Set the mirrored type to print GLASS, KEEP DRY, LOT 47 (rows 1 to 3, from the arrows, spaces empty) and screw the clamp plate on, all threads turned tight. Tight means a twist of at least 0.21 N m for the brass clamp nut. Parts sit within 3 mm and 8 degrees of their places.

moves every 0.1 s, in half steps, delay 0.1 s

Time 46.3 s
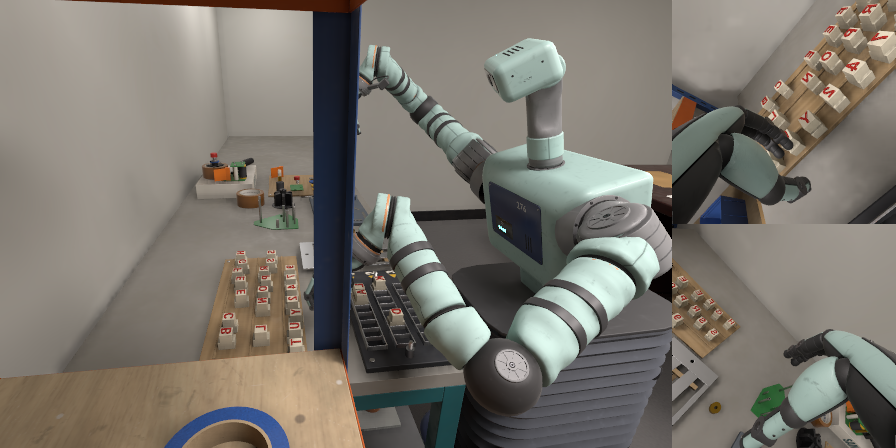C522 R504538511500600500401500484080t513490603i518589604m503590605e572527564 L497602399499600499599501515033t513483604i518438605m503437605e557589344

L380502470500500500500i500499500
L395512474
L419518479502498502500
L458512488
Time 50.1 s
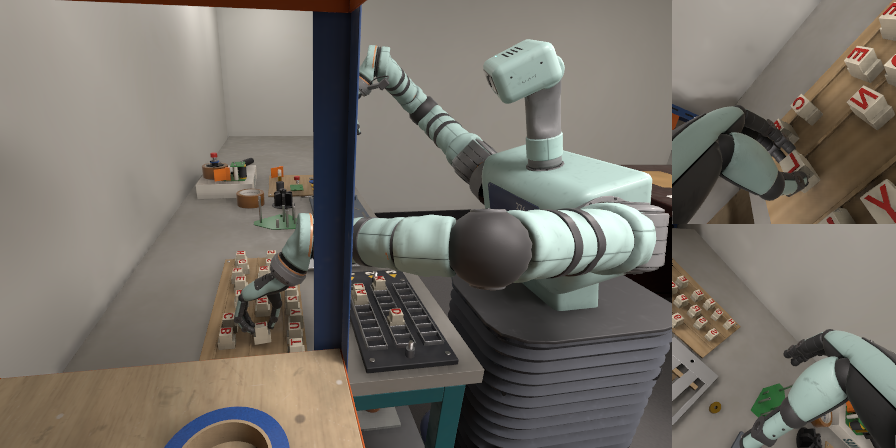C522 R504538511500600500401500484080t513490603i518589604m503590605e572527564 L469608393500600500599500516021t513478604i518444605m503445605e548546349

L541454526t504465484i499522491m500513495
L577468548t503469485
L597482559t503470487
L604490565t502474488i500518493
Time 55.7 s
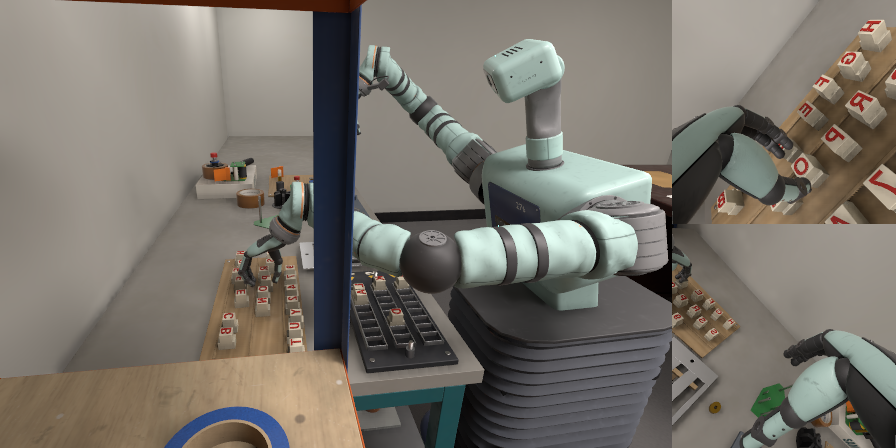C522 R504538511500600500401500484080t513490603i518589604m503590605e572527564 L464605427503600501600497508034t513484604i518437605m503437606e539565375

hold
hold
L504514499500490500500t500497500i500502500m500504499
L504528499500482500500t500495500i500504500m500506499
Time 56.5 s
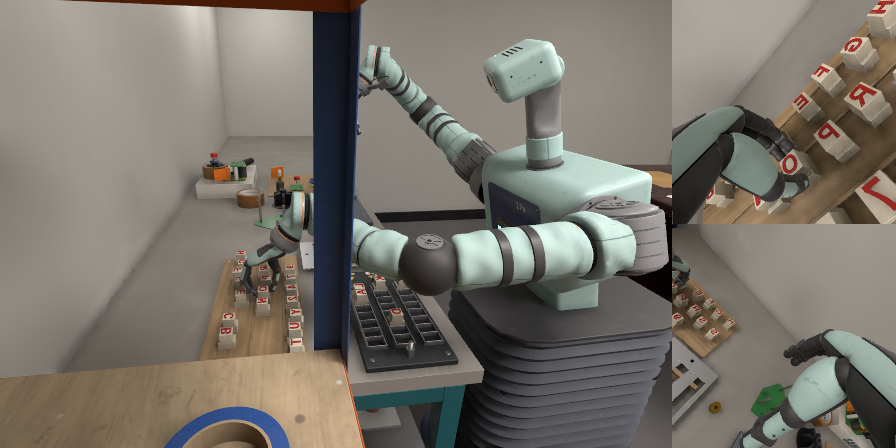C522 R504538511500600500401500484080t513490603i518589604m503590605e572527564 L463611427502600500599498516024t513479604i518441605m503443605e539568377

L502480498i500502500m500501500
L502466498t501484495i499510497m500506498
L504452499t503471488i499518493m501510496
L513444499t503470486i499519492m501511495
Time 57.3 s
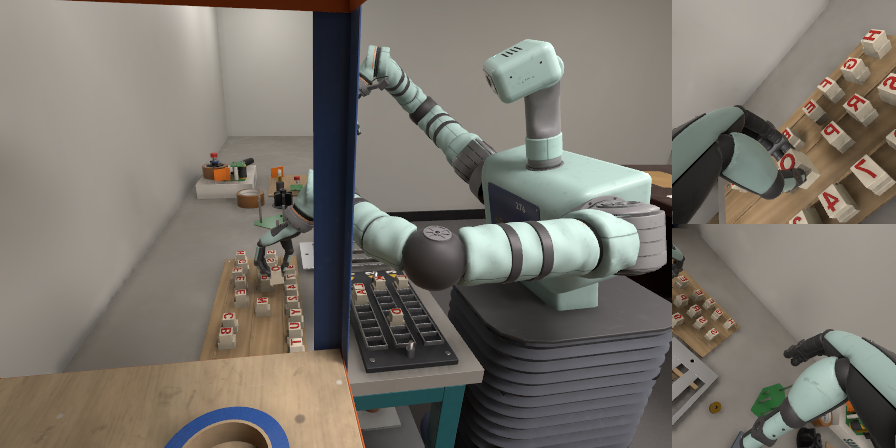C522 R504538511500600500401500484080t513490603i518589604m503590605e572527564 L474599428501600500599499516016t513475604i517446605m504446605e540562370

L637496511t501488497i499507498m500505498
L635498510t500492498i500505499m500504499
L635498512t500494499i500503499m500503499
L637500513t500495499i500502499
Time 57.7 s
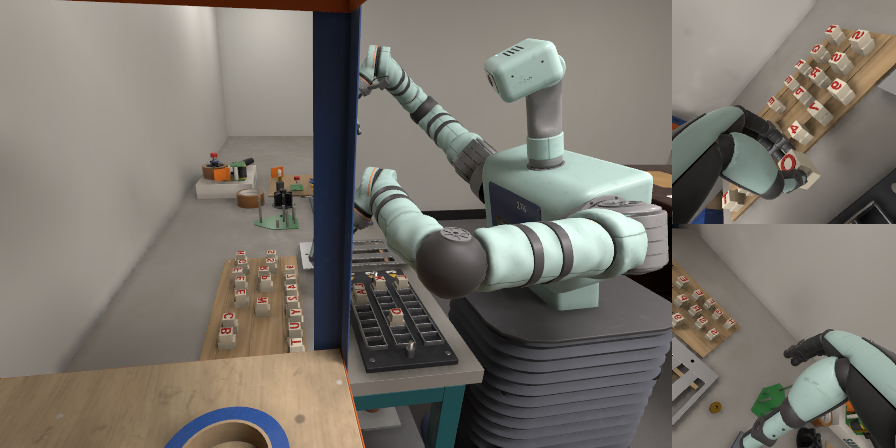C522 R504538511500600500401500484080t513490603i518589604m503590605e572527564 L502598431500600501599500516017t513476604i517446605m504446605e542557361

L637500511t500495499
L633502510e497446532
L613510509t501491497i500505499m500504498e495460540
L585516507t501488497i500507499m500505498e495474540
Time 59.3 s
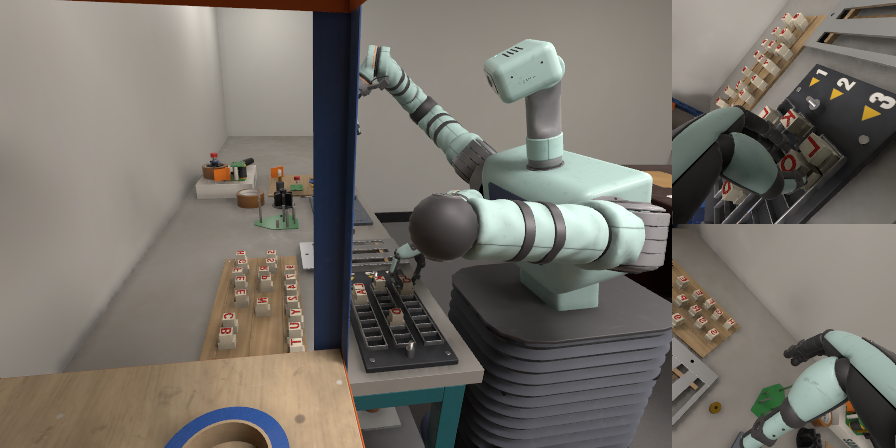C522 R504538511500600500401500484080t513490603i518589604m503590605e572527564 L542609434498600501599501510018t513476604i517446605m503446605e540549369

L502500498t500494498m501503498e500510498
Lt500493498
Lt500491498i500504499m500504498
Lt500492498m500503499
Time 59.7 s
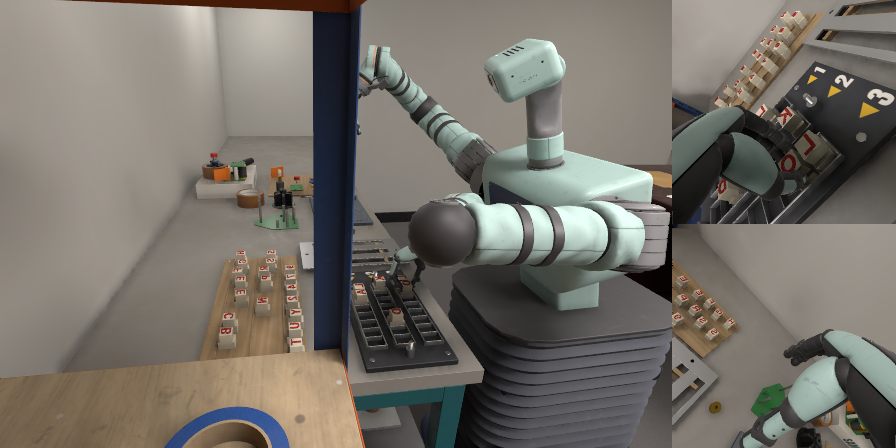C522 R504538511500600500401500484080t513490603i518589604m503590605e572527564 L542610434498600501599502511018t513477604i517446605m504446605e540551369

L502500498t500497500i500501500m500501500
Lt500501500i500499500m500499500
L502498498t500502500i500498500m500499500
L502494498t500502500i500498500m500498500
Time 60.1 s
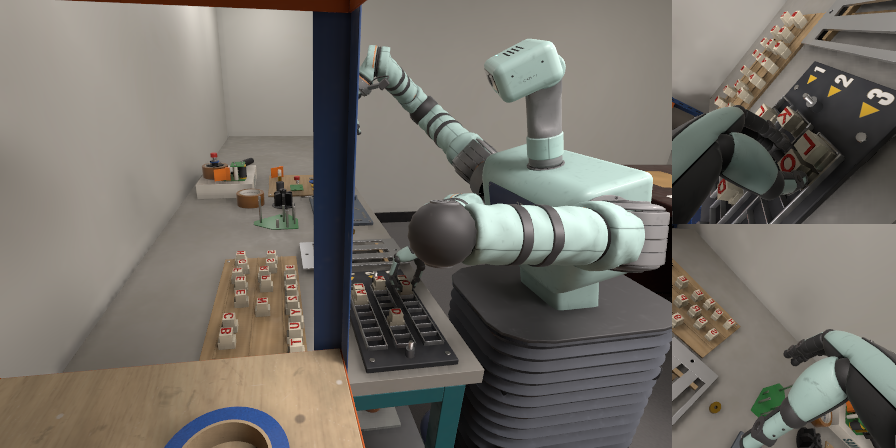C522 R504538511500600500401500484080t513490603i518589604m503590605e572527564 L542610434498600501599502511020t513477604i518445605m503445605e540551369

L502486498t500503500i500497500m500497500
L504478499t500506500i500494500m500493500
L504468499t500505500
L495460493m500495500
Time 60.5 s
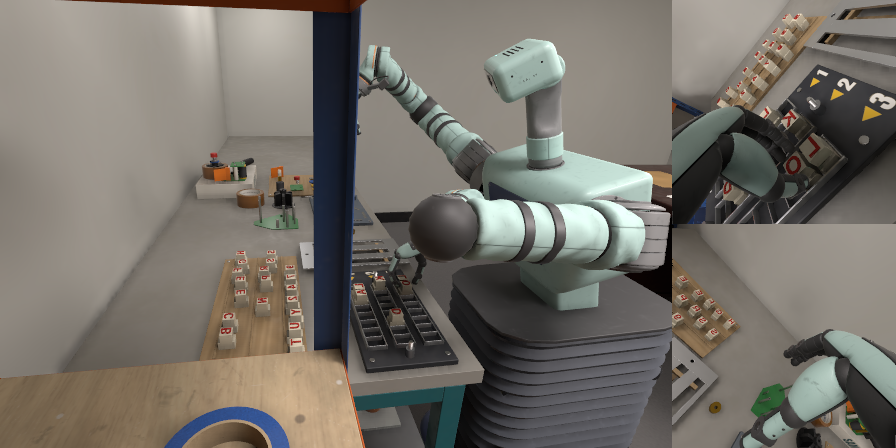C522 R504538511500600500401500484080t513490603i518589604m503590605e572527564 L542607434498600501599502511028t513481604i518440605m503441605e540549369

L463468465500500498500
L429482434501498496500e528546394
L412492416501498496500e540562390
L411496414500498498500e545554404
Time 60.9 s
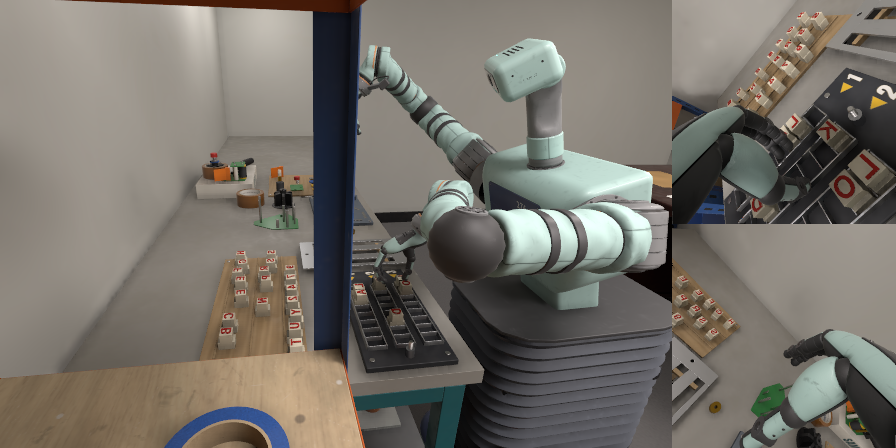C522 R504538511500600500401500484080t513490603i518589604m503590605e572527564 L532602425501600502599499511034t513484604i518438605m503437605e544549356

L410498418500498498500e545544422
L410496420498496498500e539534439
L412496418498496498500
L412498418500498498500
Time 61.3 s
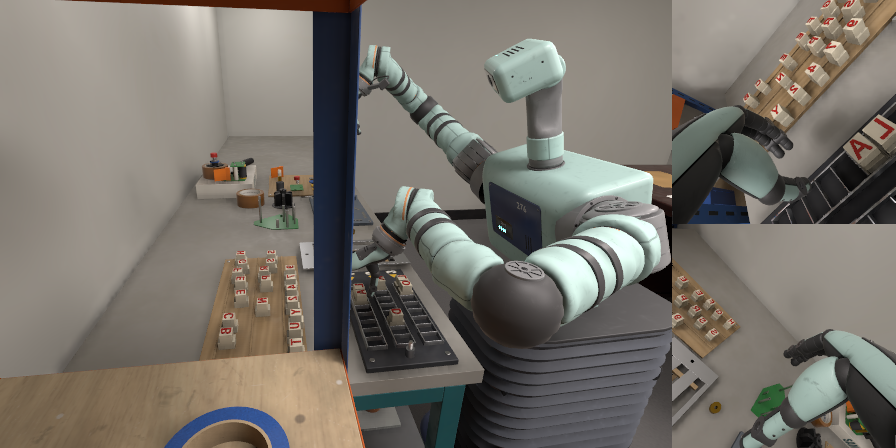C522 R504538511500600500401500484080t513490603i518589604m503590605e572527564 L512602407504600501599496514034t513484604i518438605m503437605e553559338

L410500418500498498500
L414504421498498498500
L423512431498498498500
L440518447500498500500
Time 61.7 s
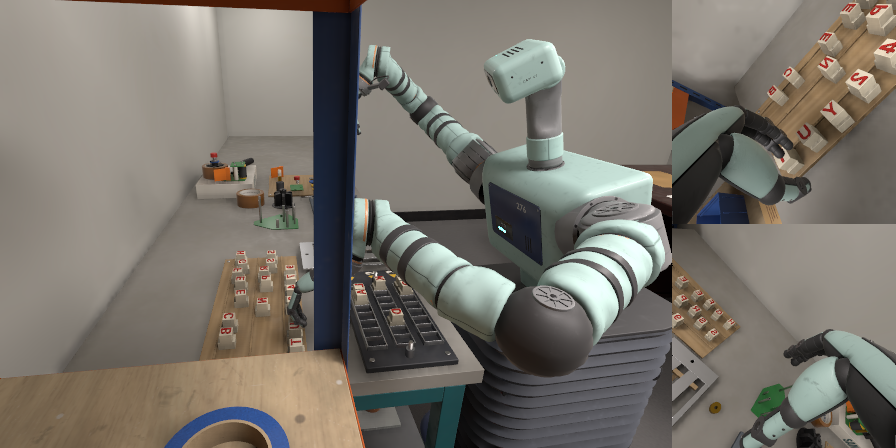C522 R504538511500600500401500484080t513490603i518589604m503590605e572527564 L492603389507600501599493515034t513484604i518438605m503437605e558563332

L468514470
L492504492
hold
hold
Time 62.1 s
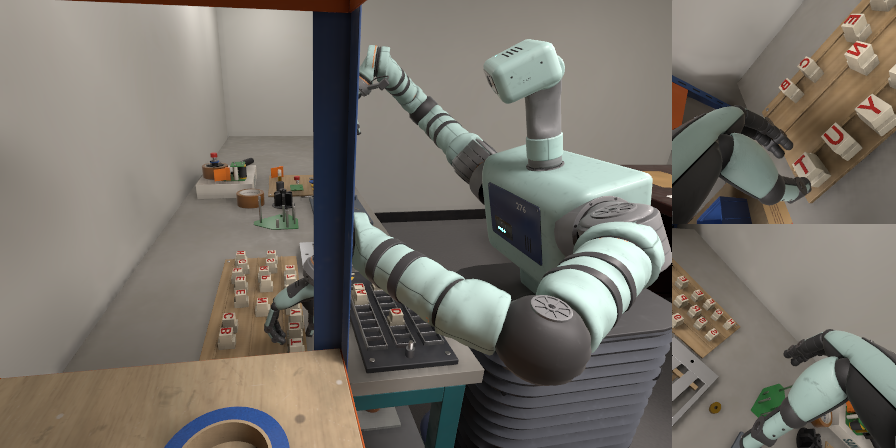C522 R504538511500600500401500484080t513490603i518589604m503590605e572527564 L486605383507600501598493516034t513484604i518438605m503437605e559565332

hold
hold
hold
L502496502
hold
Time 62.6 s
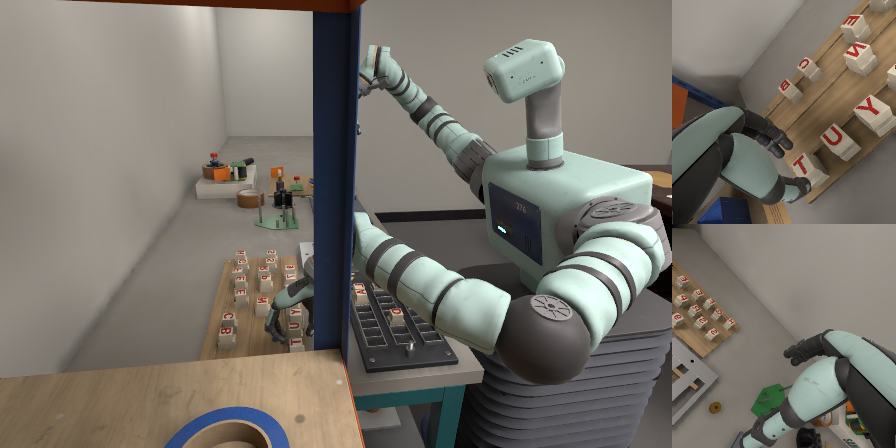C522 R504538511500600500401500484080t513490603i518589604m503590605e572527564 L486605384507600501599493516034t513484604i518438605m503437605e558565332

hold
hold
L504512499t500495500i500505500m500505500
L504526501
L502524500m500505500
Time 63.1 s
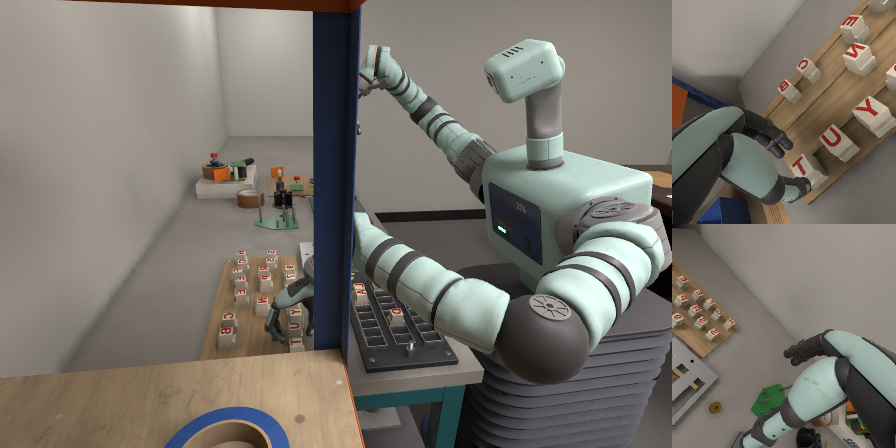C522 R504538511500600500401500484080t513490603i518589604m503590605e572527564 L486607384507600501599493516033t513483604i518438605m503438605e558566333

L502516498t500496500i500505500m500505500
L502506498t500496500m500504500
L502496500t500499500i500501500m500501500
L502480500t501491498i500506499m500503499
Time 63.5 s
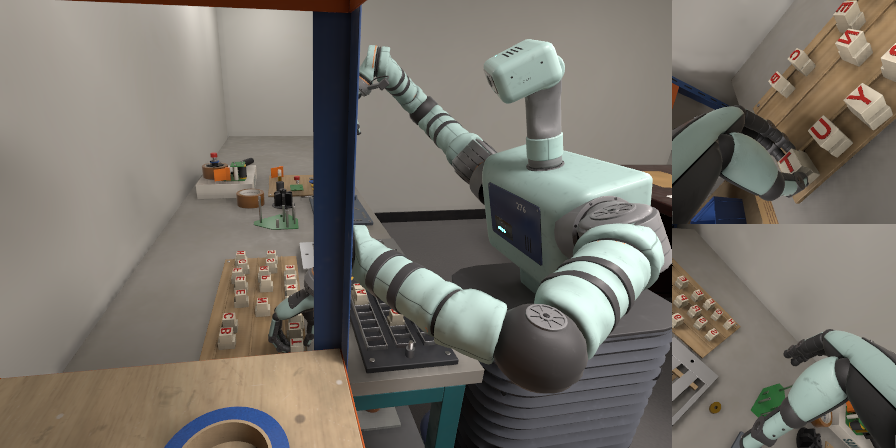C522 R504538511500600500401500484080t513490603i518589604m503590605e572527564 L486611384507600501599493516021t513478604i518444605m503444605e559568333

L502466498t502478492i500514495m500507497
L502454498t503470487i499520492m501511496
L509446504t503474489i499518493m501509496
L539454527t502476491m501510497
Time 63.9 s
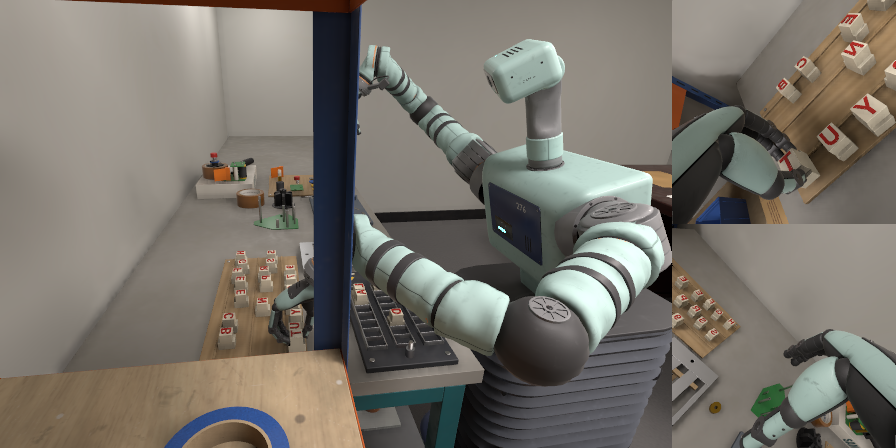C522 R504538511500600500401500484080t513490603i518589604m503590605e572527564 L486605384507600501599493516017t513475604i518446605m503445605e558565333

L570466551t502479493i500515495m500509497
L590480566t502482494i500513496m500508498
L596490571t501486496i500510497m500505498
L598496574t501490497i499507498m500504498
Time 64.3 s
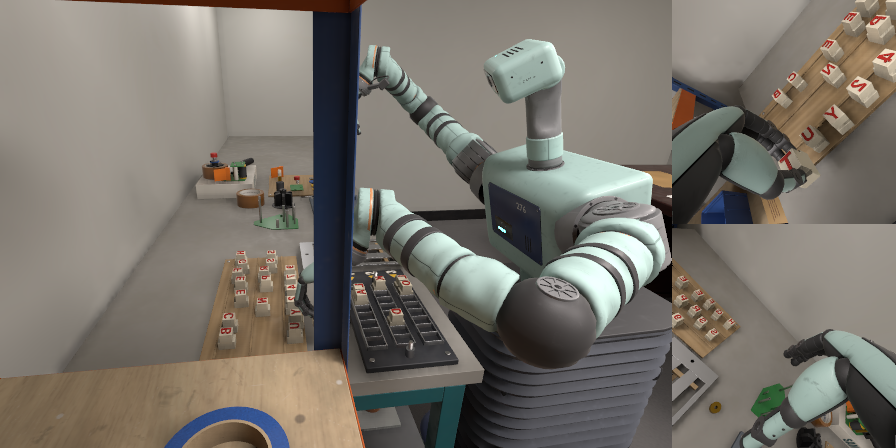C522 R504538511500600500401500484080t513490603i518589604m503590605e572527564 L499598394506600501599494516017t513475604i518446605m504446605e558559332

L600498574t501493498i499505498m500503498
L600498574t501495499i499503499m500502499
L600498574
L600500574t501490497i500506498m500503499
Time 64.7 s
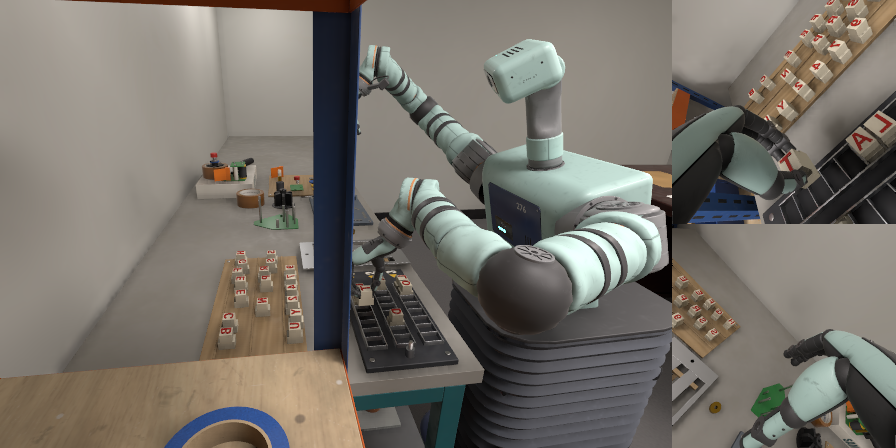C522 R504538511500600500401500484080t513490603i518589604m503590605e572527564 L520598410506600501599494516018t513476604i518446605m504446605e553552339

L596502571t501485495i500509497m500505498e461458588
L583510560e467470581
L563514545t501485495i499510497e476484568
L536510523t501484495i499511497m500506498
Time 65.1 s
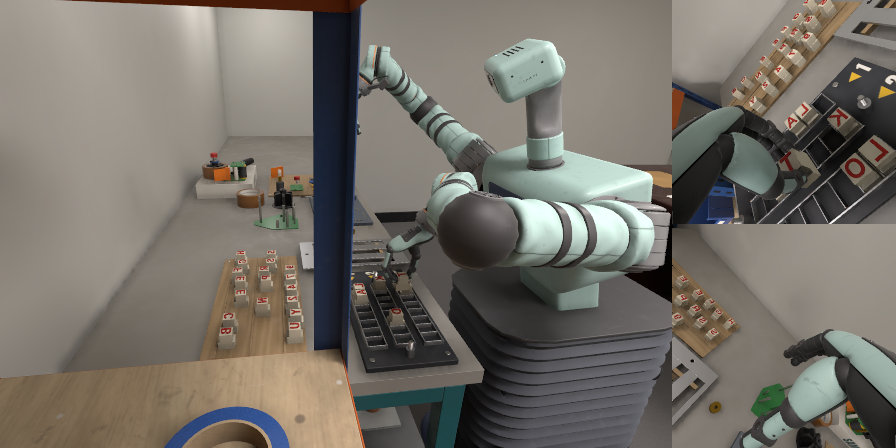C522 R504538511500600500401500484080t513490603i518589604m503590605e572527564 L539599425506600501599494516017t513476604i518446605m504446605e545543356

L513502505500500498500
hold
hold
L502514500503502505500t501486496i500510497m500505499
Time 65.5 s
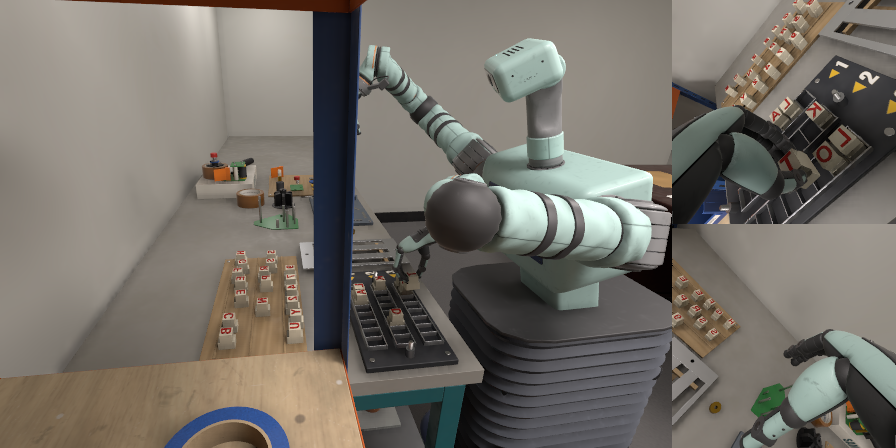C522 R504538511500600500401500484080t513490603i518589604m503590605e572527564 L544601428507600501598493516017t513476604i517446605m503446605e543542361

L502530500506502510500t500487496i500509497
L502530498
L502522498t500489497i500508497m500504498
L502518498t501490497i500507498
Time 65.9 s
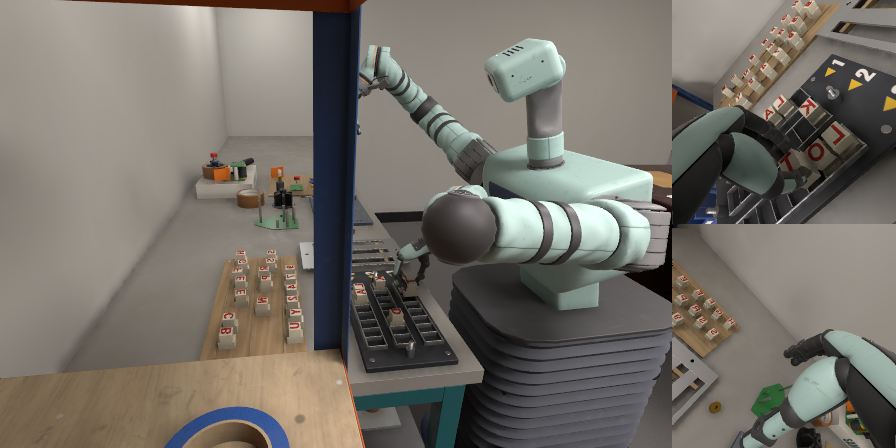C522 R504538511500600500401500484080t513490603i518589604m503590605e572527564 L543606428503600504599497515017t513476604i518446605m503446605e542546361

L502514498i500506498
L502508498t501489497i499507498
Lt501488497i499508498
Lt501487497
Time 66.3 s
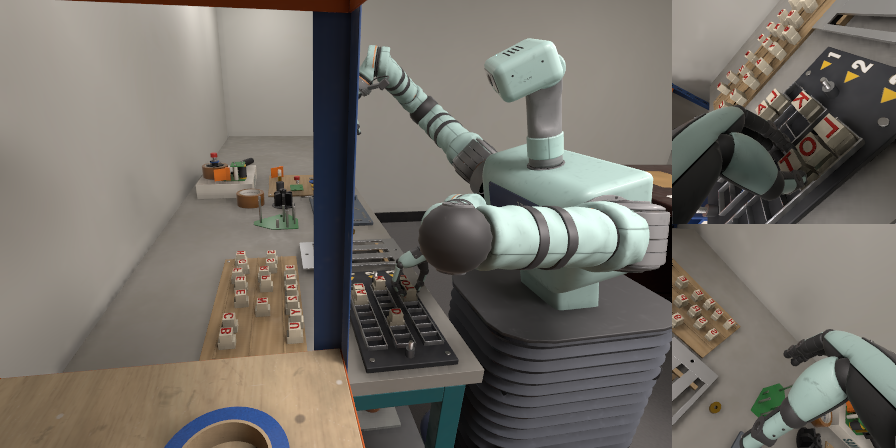C522 R504538511500600500401500484080t513490603i518589604m503590605e572527564 L543610428503600504599497515018t513476604i518446605m503446605e542549362

Lt501486496i500509497
Lt501487496
hold
L503496497t500489497i500507498m501504499
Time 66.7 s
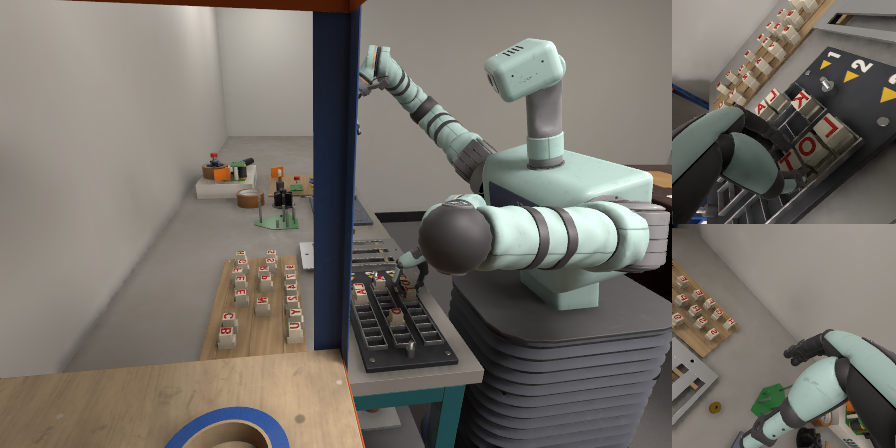C522 R504538511500600500401500484080t513490603i518589604m503590605e572527564 L543610428503600504599497515017t513476604i518446605m503446605e542550362

hold
Lt501487497i499508498
hold
hold
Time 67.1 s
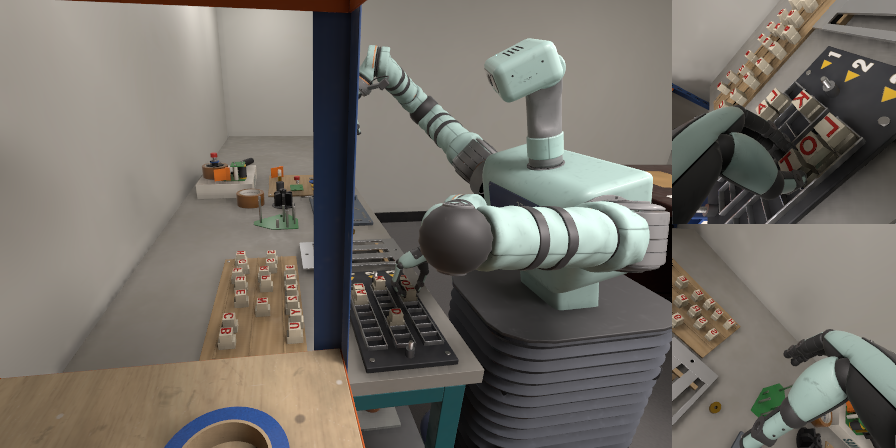C522 R504538511500600500401500484080t513490603i518589604m503590605e572527564 L543610428503600504599497515018t513476604i518446605m504445605e542549361

R472526471500498500500t500505501i500495501m500494500 L502500498t500494498i500504499m500502499
R439558443500496500500t500511501i500489501m500489500 Lt500501500i501500500m500501500
R426572430500494500500i500488501m500488500 L500498498i501499500m500499500
R426572430500494502500t500513500i500488500m500488500 L500492498t500502500i500499500m500498500
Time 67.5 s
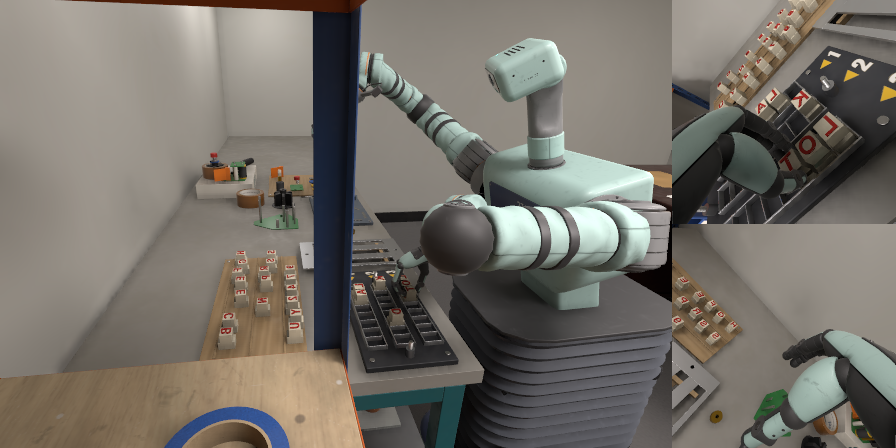C522 R498544505501600500401501483077t513494604i518584605m503585605e567526562 L544610428503600503599497515019t513476604i518445605m504445605e542550361

R427572432500494502500t500512500i500489500m500488500 L502486498t500502500i500498500m500497500
R430572431500494502500t500512500i500489500m500488500e428502449 L504478499t500503500i500497500m500497500e502496492
R430572431500494502500t500507500i500493500e427506442 L504468499t500506500i500494500m500494500
R428572430500492502500t500511499i500495499m500497499 L500458492t500505500i500494500
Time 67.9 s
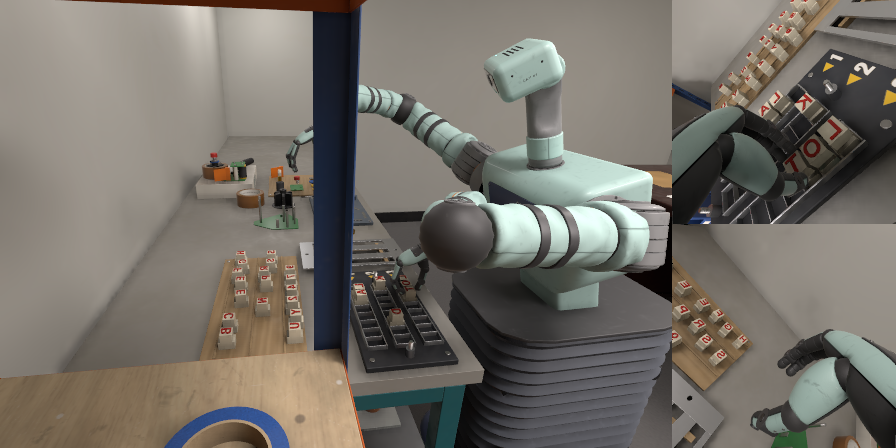C522 R481561491501600500402501479048t513508605i518569606m503570605e552525552 L543608428503600504599497515024t513479604i518443606m504442605e542548361

R428572430499492504500t500501500i500498500m500498500 L486446456
R429572432499494504500t500503500i500497500m500497500 L471440420
R439562437500496502500t501511498i500491499m500495499 L472456407500500502500e559520384
R447554445500496502500t500501500i500498500m500498500 L476474415e551602403
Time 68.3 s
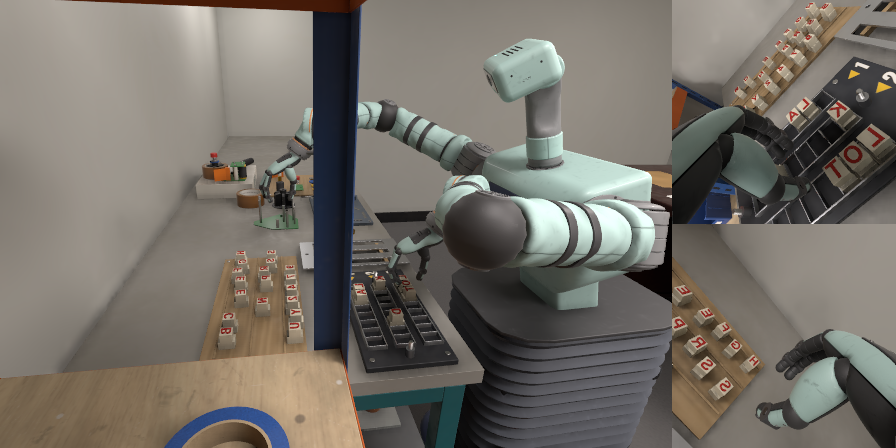C522 R465577476501600500404501474038t513514604i518565605m503565605e537530538 L540597419503600504599497515034t513484604i518438606m504438605e549542348

R451552454500496502500t501509499i500494499m500497500 L478484419498500502500e548660425
R451556456500496502500t499496501i500503501m500500501 L479490411e559678448
R453564456500494502500 L483494404498498502500e573636451
R456566457 L485494394e592566441
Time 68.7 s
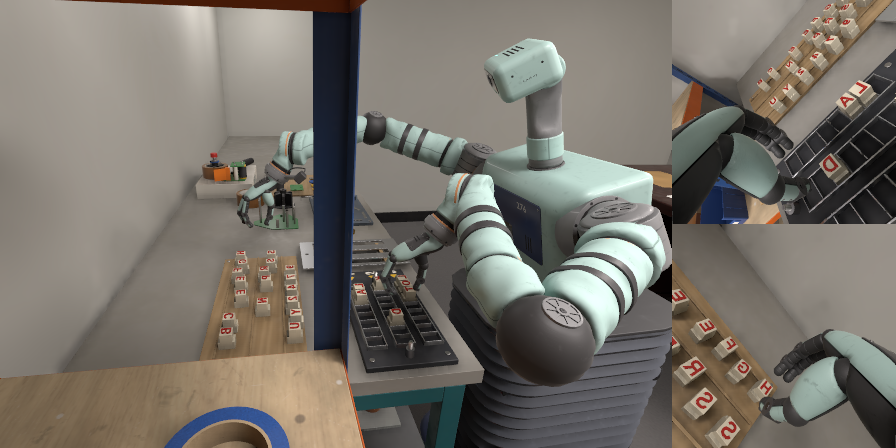C522 R453590465501600500404501471027t513521604i518559605m504562605e527538525 L534593400502600503599497514034t513484604i518437606m504437605e561570331

R465568463499496504500t500497500 L485490386
R479554477 L495488380497498503500
R492526490500498502500 L508488377e605550464
R500504498 L520488377496500501500e599554480
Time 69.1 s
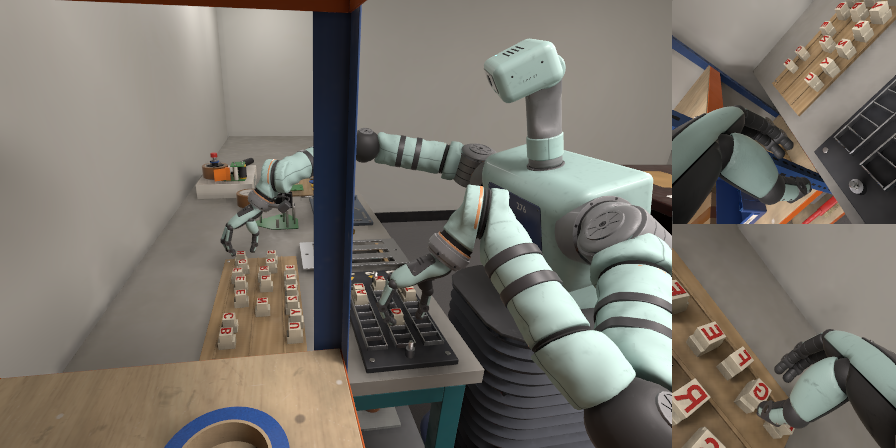C522 R445604458500600500405500468033t513516604i518562606m504562605e522548515 L532591375501600503599499515034t513484604i518437606m504437605e583581318

L530488380496500501500e590554492
L527490391e567548501
L511494414498498500500e535538508
L498496444e510524509
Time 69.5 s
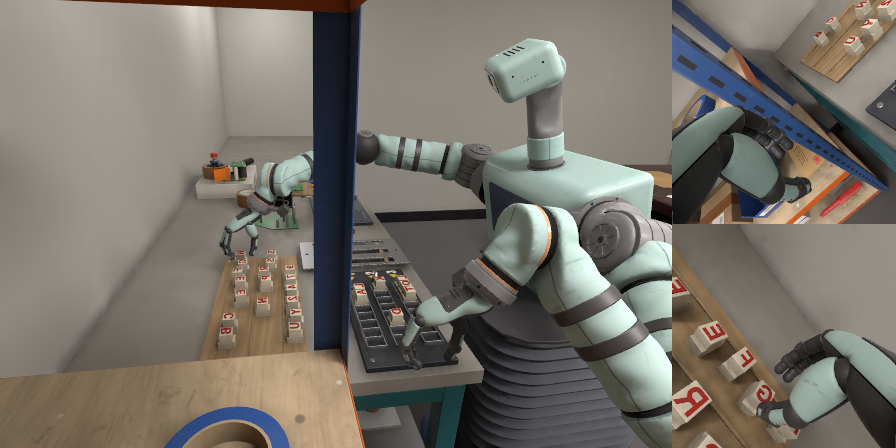C522 R445605457500600500405500467034t513516604i518562606m504562605e522549514 L537589349500600501599500515034t513484604i518437606m504437605e603592315

L499498477498498500500
L501498496
hold
hold
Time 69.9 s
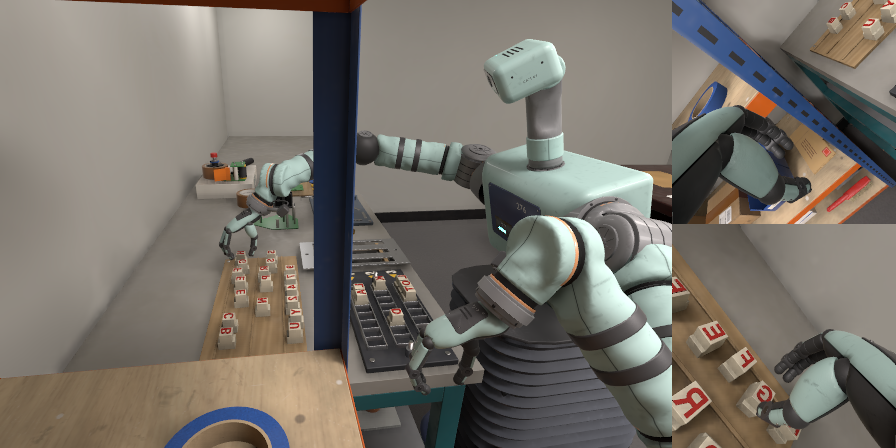C522 R445605457500600500405500467034t513516604i518562606m504562605e522549514 L536589341500600501599500516034t513484604i518437606m504437605e605595316

hold
hold
R503496503 L501496506
R503494503
hold
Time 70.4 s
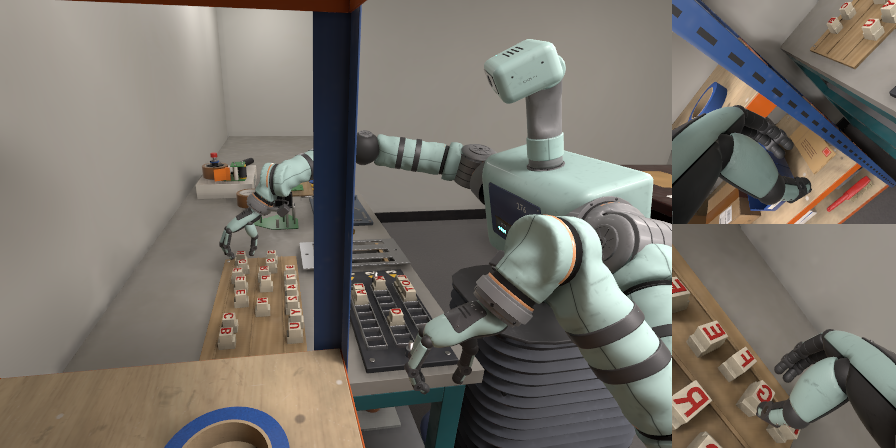C522 R445605457500600500405500467034t513516604i518562606m504562605e522549514 L536589342500600500599500516034t513484604i518437606m504437605e605595316

R503496503
hold
R502498502t500502500i500496500m500497500
R503512503500502500500t500505500i500493500m500495500
R506530501502506500500m500495500
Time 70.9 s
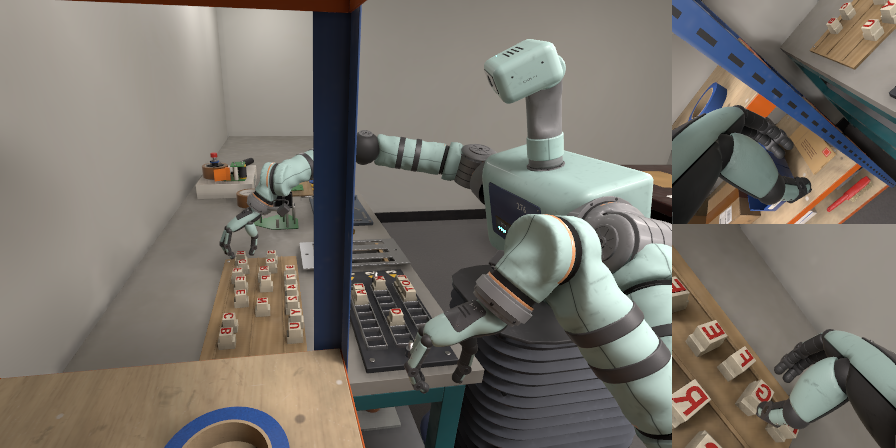C522 R445605457500600500405500468032t513517604i518561606m504561605e522549515 L536589342500600500599500516034t513484604i518437606m504437605e605594316

R504530501t500505500i500495500m500495500
R502518500t500504500m500496500
R504506501t500504500
Rt500504499i500494498m500498499
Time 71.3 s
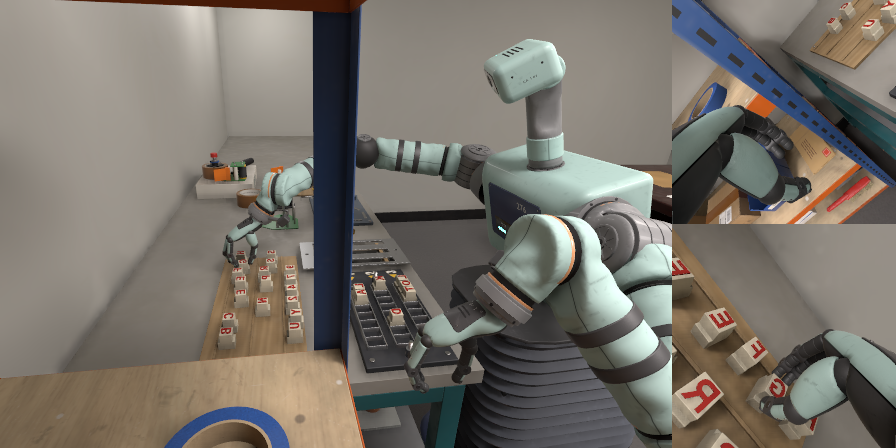C522 R445611457500600501405500470021t513522604i518555606m504556605e522551514 L536589342500600500599500516034t513484604i518437606m504437605e605594316

R502484502t501514496i500487496m500495498
R502468502t502523491i499482493m500492496
R504452501t502521493i499485495e501476494
R508446500m500493498
